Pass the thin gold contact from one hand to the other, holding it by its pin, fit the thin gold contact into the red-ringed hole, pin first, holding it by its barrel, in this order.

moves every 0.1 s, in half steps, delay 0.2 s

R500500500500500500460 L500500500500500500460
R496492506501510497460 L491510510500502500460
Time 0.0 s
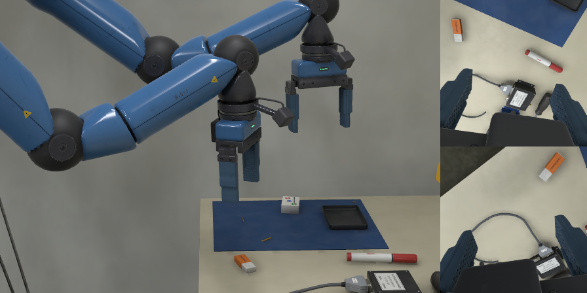C516 R509609551504600502537497593094e438577521 L548592590503600498597497524094e471560599

R494482516506526493460 L479526526500502500460
R489474524509542490464 L464544543500504500500
R484466533512554488500 L453558557501506502470
R481462538517558489500 L449564565501506502500
R483460537519560490500 L448564568503506501500
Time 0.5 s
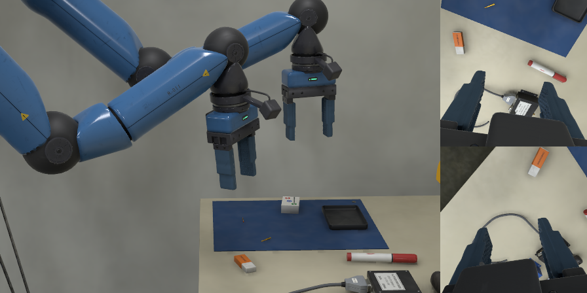C516 R508605555511599505558490581051e435578521 L542599597503600498598497522058e466566602

R485462537522560491500 L449564565503506501500
R484462535525560492500 L449564563501506502500
R484462535525560494500 L449564563501506502500
R484462535528558495500 L449564563
R483462537532558497500 L449566563501506502500
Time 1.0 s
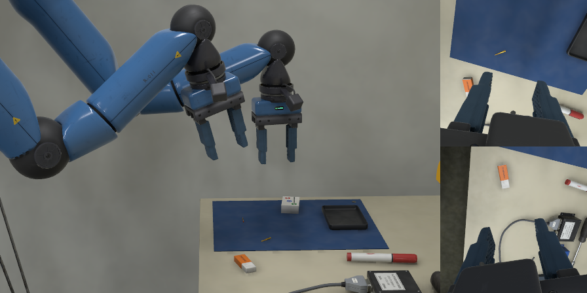C516 R503594565526595515590471532050e430581523 L528617615502600499599498516050e451579609

R483462537534556499500 L452566562501508502500
R485466532530550500500 L458562555501506502500
R489472524527540502500 L468552542503506501500
R493478518520528502500 L479542526502506499500
R495486513516520502500 L487534514500506500500
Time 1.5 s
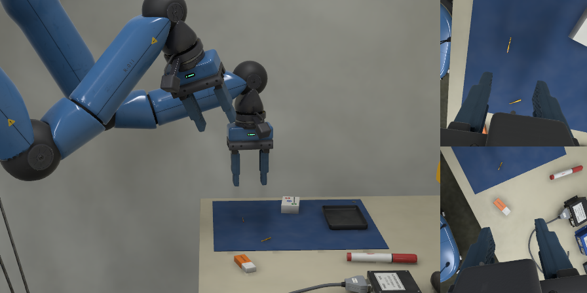C516 R499584575538589525591468475050e426583525 L515635632500600499599500510050e438587615

R497492508511512500500 L494520507501504502500
R497498503504504500500
L500500500
R500498500
L500500500500500500472
L500508504
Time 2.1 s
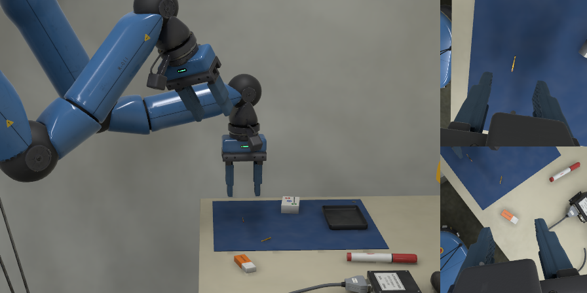C516 R498581577541586529587472459050e424583526 L512642635500600500600500506050e435588615

L498522512
L496536517
L496548521
L499548518
L499538509
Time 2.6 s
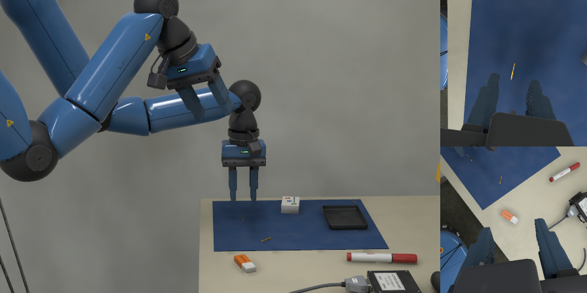C516 R498581577541586529587472459050e425583526 L512646637500600500600500506027e435588616

L499522503
L500508500
hold
hold
hold
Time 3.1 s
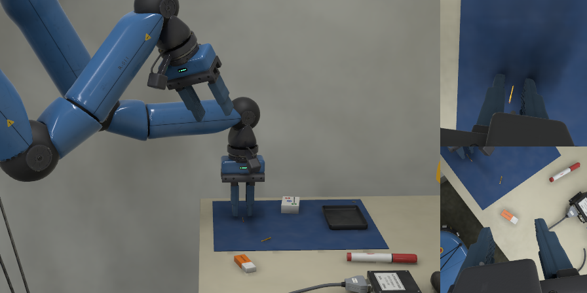C516 R498581577541586529587472459050e425583526 L512655639500600500600500506022e436587617

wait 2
L500506500500500500492
L500510500
L500510500
L498508501
L498506501
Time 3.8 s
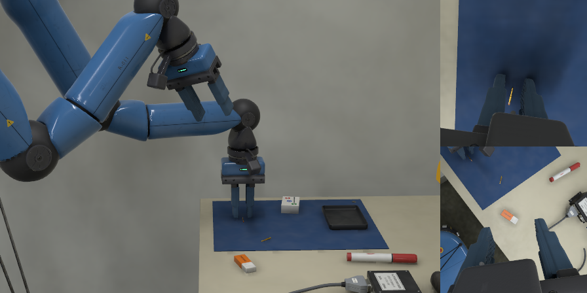C516 R498581577541586529587472459050e425583526 L512656639500600500600500506014e436587617

hold
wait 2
L500502500500500500493
hold
R500500500 L500500500
hold
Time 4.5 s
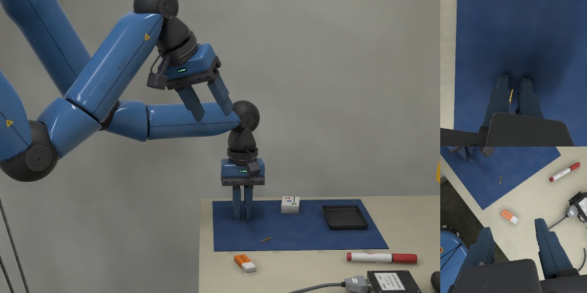C516 R498581577541586529587472459050e425583526 L512657639500600500600500506014e436587617

hold
L498500501500500500495
hold
hold
hold
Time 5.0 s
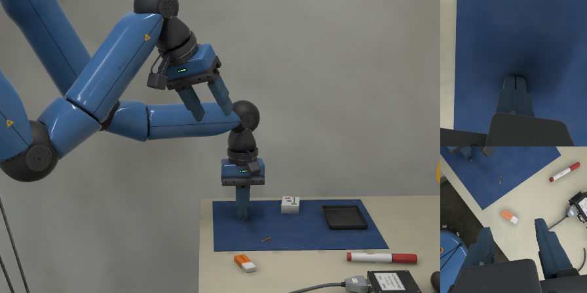C516 R498581577541586529587472459050e425583526 L512657639500600500600500506000e436587617

L498480490500504500500
L495458478500508500500
L489454455500516500500
L484460431500524500500
L482472416500526500500
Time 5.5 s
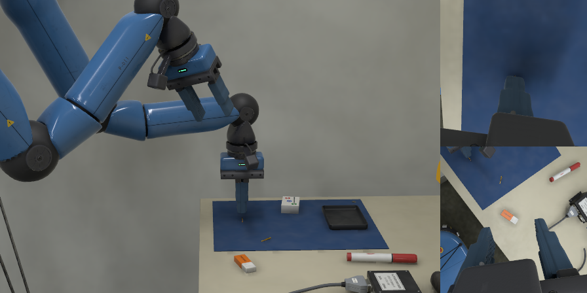C516 R498581577541587529587472459050e425583526 L511651636500600500600500502000e434588616

L480488413498524501500
L480506413498524501500
L483520418500524500500
L486530436500522500500
L490534456498520501500
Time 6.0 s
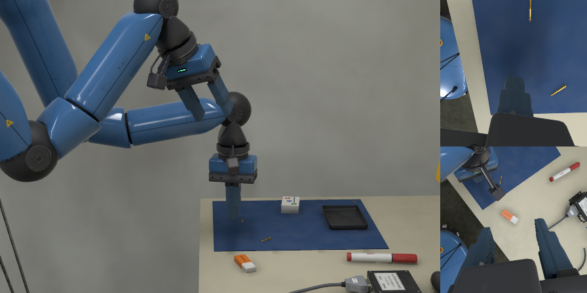C516 R498581577541586529587472459050e425583526 L507647615500600500598500480000e427592609

L494532476498516501500
L498526490500510500500
L498516496500506500500
L499508498500502500516
L500504500
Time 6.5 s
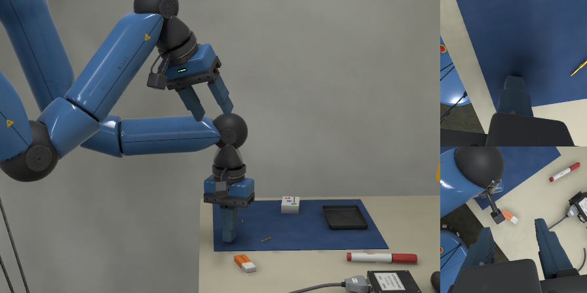C516 R498581577541586529587472459050e425583526 L504656604500600500593500464000e425592606

hold
hold
hold
hold
hold
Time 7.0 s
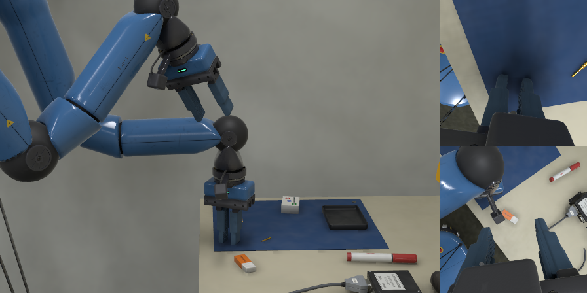C516 R498581577541586529587472459050e425583526 L504657604500600500593500463016e425592606

hold
L502480510500496500506
L504464524500492500500
L510462548500486500500
L514470568500480500500
L516480578500478500500
L517490582500480500500
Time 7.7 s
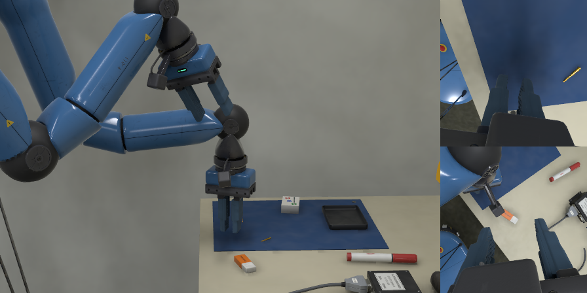C516 R498581577541586529587472459050e425583526 L506651610500600500595500469016e426592607

L518502584500480500500
L516512580500480500500
L512518564502482499500
L509522546502482499500
L505524528500486500500
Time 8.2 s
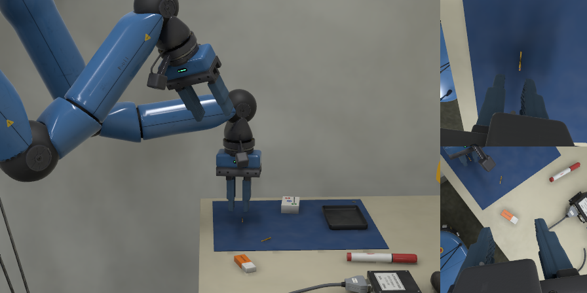C516 R498581577541586529587472459050e425583526 L510649630500600499599500487022e432589614

L503522512500490500500
L502512504502494499500
hold
hold
hold
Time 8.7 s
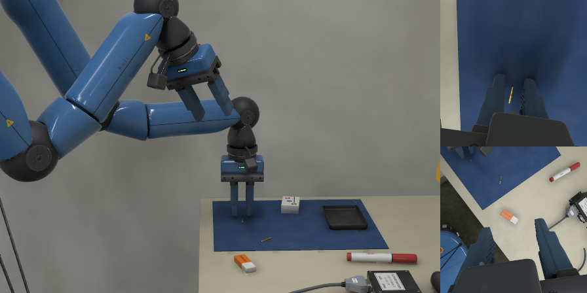C516 R498581577541586529587472459050e425583526 L512655640500600500600500501022e436587617

hold
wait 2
L499504498500500500492
L499510498
L500510500
L500508500
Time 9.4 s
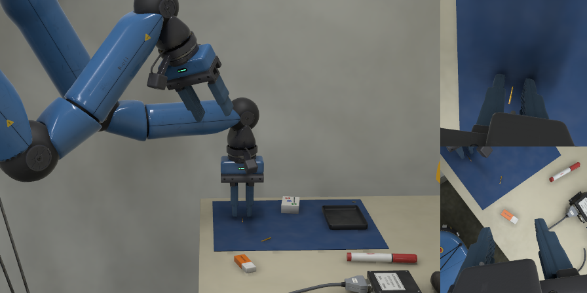C516 R498581577541586529587472459050e425583526 L512656639500600500600500501022e435588617

hold
hold
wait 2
L498502501500498500492
L498500501
hold
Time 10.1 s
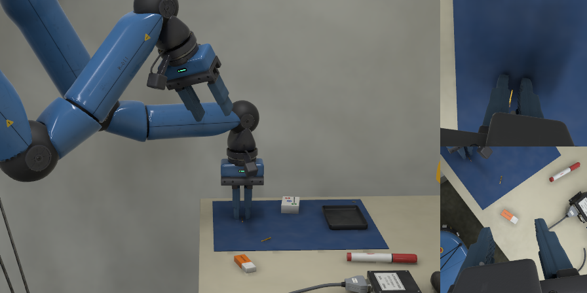C516 R498581577541586529587472459050e425583526 L512657640500600500600500501014e436587617

hold
hold
hold
hold
L500500500500500500495
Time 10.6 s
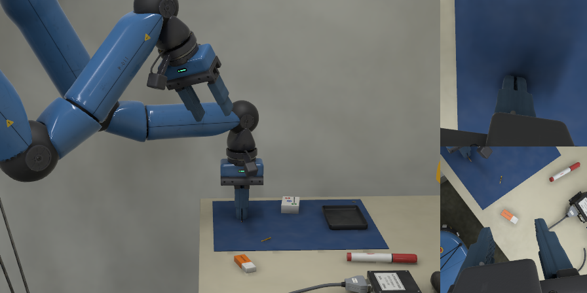C516 R498581577541586529587472459050e425583526 L512657640500600500600500502002e436588617

hold
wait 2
L502496499
L501490497
L498480494
L496472491
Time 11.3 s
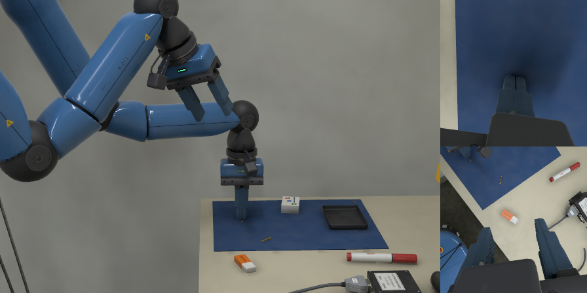C516 R498581577541586529587472459050e425583526 L512657640500600500600500502000e436588617

L497480493
hold
hold
L500500500
L500496496500502500500
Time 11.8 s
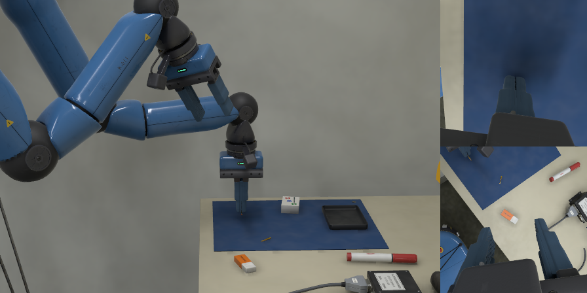C516 R498581577541586529587472459050e425583526 L511652638500600500600500502000e434588616

L494488476500510500500
L489480453500516500500
L485480428500520500500
L481484410500524500500
L481496404500526500500
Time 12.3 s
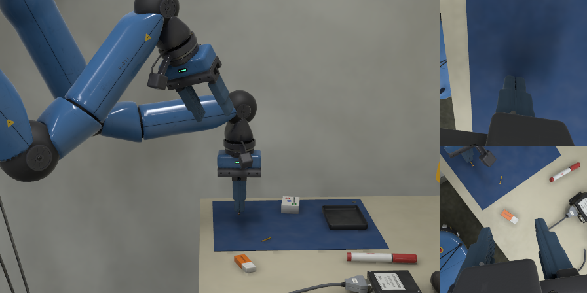C516 R498581577541587529587472459050e425583526 L510649631500600500600500493000e432589614

L482508406498524501500
L485520424498522501500
L489530448500520500500
L494532470500516500500
L496528486498512501500
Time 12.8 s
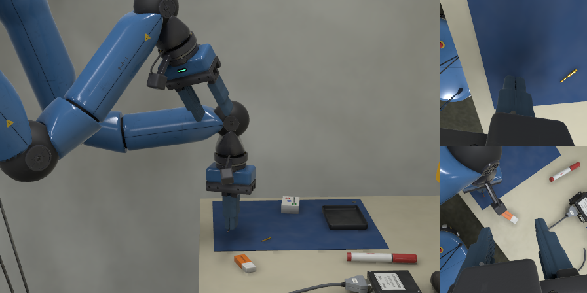C516 R498581577541586529587472459050e425583526 L505651607500600500596500470000e425592607

L498518496
L500508500500502500516
hold
L500500500
L500500500
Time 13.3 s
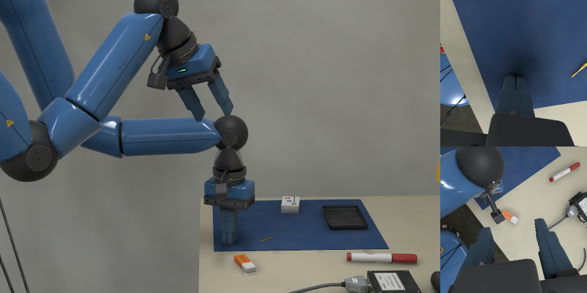C516 R498581577541586529587472459050e425583526 L504657604500600500593500463000e425592606

hold
hold
L501474506497506497500
L504448514495514493500
L506430524491530484500
L506418530486546478500
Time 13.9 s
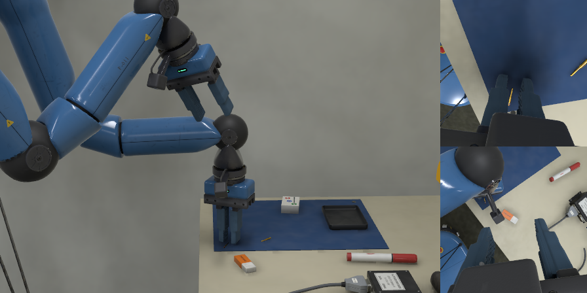C516 R498581577541586529587472459050e425583526 L505655605501600499592499461016e424592606

L505416533488554472500
L508420534493558468500
L509420535496560465500
R501500502498500501500 L510414535501560462500
R504506516495500509500 L510412535507560460500
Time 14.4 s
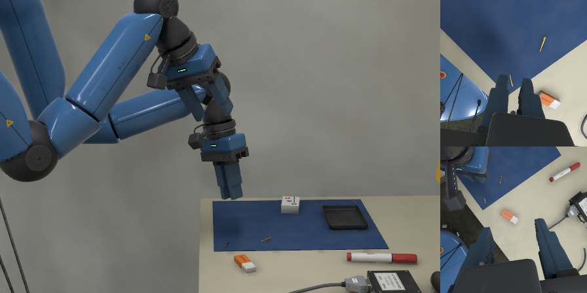C516 R498581577541586529587472459050e425583526 L506633613520597486565476428016e418594609

R507514532491500515500 L509410537511560459500
R510518548487500521500 L509406537517558458500
R512520560483500527500 L509406537521556456500
R513520562483500527500 L510406535525554457500
R511520556484500524500 L510404533529552455500
